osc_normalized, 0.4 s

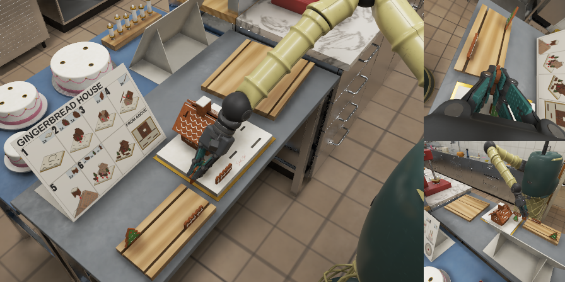R 631 242 108, 7 63 -77, 97 13 19, 7. Camera 65 692 1082, 48 -44 -76, -68 -73 -1

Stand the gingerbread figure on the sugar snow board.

[-0.011, -0.572, 0.007, -0.024, -0.230, -0.016, 0.86]
